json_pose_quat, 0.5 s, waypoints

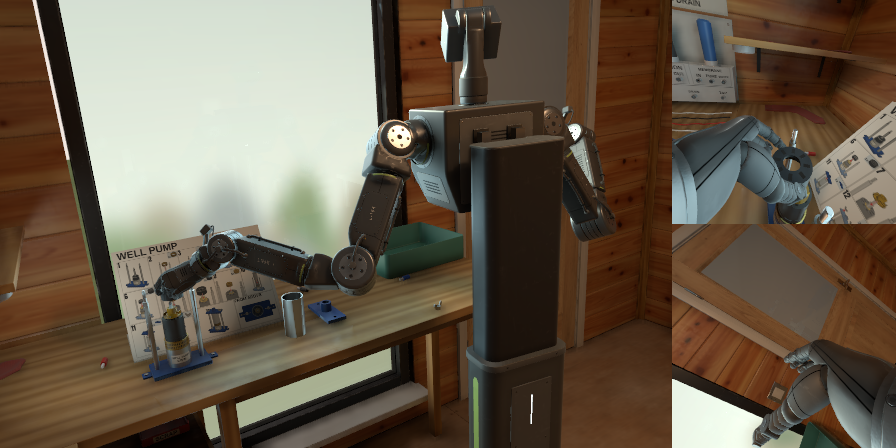R 398 -433 471, 75 65 12, 66 -74 -16, 81, tips 13 -10 103, 18 89 104, 3 90 105, -11 90 102, -24 88 86. L 216 739 218, 70 21 -68, 29 -96 1, 32, tips 13 -8 105, 13 -66 105, 5 -38 53, -9 -36 47, -18 -35 43. Base. Camera -1014 732 656, 91 -31 -26, -34 -94 -8
{"right": {"position": [0.398, -0.433, 0.471], "rotation": [0.315, -0.637, -0.181, -0.680], "gripper": 0.081, "thumb": [0.013, -0.010, 0.103], "index": [0.018, 0.089, 0.104], "middle": [0.003, 0.090, 0.105], "ring": [-0.011, 0.090, 0.102], "little": [-0.024, 0.088, 0.086]}, "left": {"position": [0.216, 0.739, 0.218], "rotation": [0.057, -0.906, -0.137, -0.396], "gripper": 0.032, "thumb": [0.013, -0.008, 0.105], "index": [0.013, -0.066, 0.105], "middle": [0.005, -0.038, 0.053], "ring": [-0.009, -0.036, 0.047], "little": [-0.018, -0.035, 0.043]}, "base": [0.000, 0.000, 0.000]}

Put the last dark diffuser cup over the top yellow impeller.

{"right": {"position": [0.398, -0.432, 0.471]}, "left": {"position": [0.237, 0.747, 0.172], "gripper": 0.016, "thumb": [0.013, -0.021, 0.104], "index": [0.014, -0.055, 0.103], "middle": [0.005, -0.037, 0.054], "little": [-0.018, -0.034, 0.043]}}
